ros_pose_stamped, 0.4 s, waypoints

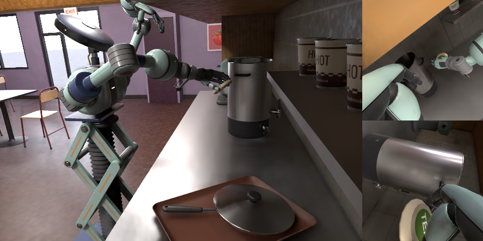R 660 -15 1206, 87 -31 -39, 36 93 6, 84, tips 15 -7 124, 20 93 125, 4 90 125, -12 85 122. L 302 100 1458, 0 0 -100, -100 0 0, 96, tips 15 12 123, 21 -106 124, 4 -106 125, -13 -107 122. Camera 718 -1185 1431, -20 93 -31, 98 20 -5
right_pose: {position: {x: 0.6598, y: -0.0147, z: 1.2064}, orientation: {x: 0.168, y: 0.818, z: -0.077, w: 0.546}}
right_gripper: {position: 0.0841}
right_thumb: {thumb_x: 0.0152, thumb_y: -0.0073, thumb_z: 0.1242}
right_index: {index_x: 0.0203, index_y: 0.0931, index_z: 0.1253}
right_middle: {middle_x: 0.0044, middle_y: 0.0904, middle_z: 0.1253}
right_ring: {ring_x: -0.0120, ring_y: 0.0854, ring_z: 0.1215}
left_pose: {position: {x: 0.3018, y: 0.1003, z: 1.4577}, orientation: {x: -0.708, y: 0.706, z: 0.001, w: 0.001}}
left_gripper: {position: 0.0960}
left_thumb: {thumb_x: 0.0151, thumb_y: 0.0121, thumb_z: 0.1231}
left_index: {index_x: 0.0211, index_y: -0.1056, index_z: 0.1242}
left_middle: {middle_x: 0.0040, middle_y: -0.1062, middle_z: 0.1253}
left_ring: {ring_x: -0.0125, ring_y: -0.1069, ring_z: 0.1215}

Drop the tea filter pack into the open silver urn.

right_pose: {position: {x: 0.6504, y: 0.0506, z: 1.2907}, orientation: {x: 0.115, y: 0.771, z: -0.073, w: 0.622}}
right_gripper: {position: 0.0693}
right_thumb: {thumb_x: 0.0153, thumb_y: -0.0014, thumb_z: 0.1254}
right_index: {index_x: 0.0205, index_y: 0.0893, index_z: 0.1257}
right_middle: {middle_x: 0.0043, middle_y: 0.0885, middle_z: 0.1253}
right_ring: {ring_x: -0.0121, ring_y: 0.0861, ring_z: 0.1215}
left_pose: {position: {x: 0.3019, y: 0.1000, z: 1.4576}, orientation: {x: -0.708, y: 0.706, z: 0.001, w: 0.001}}
